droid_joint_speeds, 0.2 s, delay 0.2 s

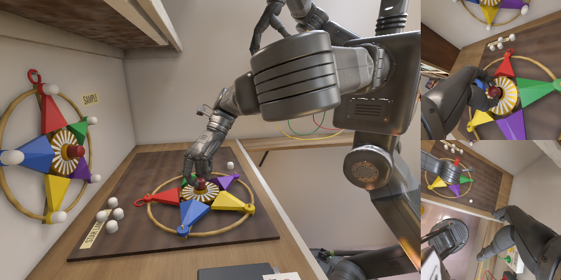R joints 125 -10 -70 76 -72 104 -119, 270 155 1271, -33 -24 -91, 78 48 -40, 96, tips 15 -12 123, 21 106 124, 4 106 125, -13 107 122, -28 104 102. L joints 87 95 -103 129 49 -100 126, 276 502 932, 0 1 -100, -2 -100 -1, 28, tips 15 -25 124, 24 -68 125, 6 -68 125, -10 -40 66, -22 -39 60. Torso joints 322. Base. Camera -117 823 1211, 69 -65 -31, -69 -72 -4

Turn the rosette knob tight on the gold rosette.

[0.00, 0.00, 0.00, 0.00, 0.00, 0.00, 0.00, 0.00, 0.000, 0.000, 0.000, 0.000, 0.000, 0.000, 0.000, 0.000, 0.000, 0.000, 0.000, 0.000, 0.000, 0.000, 0.000, -0.02, 0.00, -0.02, -0.01, -0.02, 0.03, 0.01, 0.92, 0.010, -0.062, -0.021, -0.006, 0.030, -0.006, -0.005, 0.035, -0.011, 0.000, 0.000, -0.010, 0.000, 0.000, -0.010, 0.000, 0.000, 0.000, 0.00]
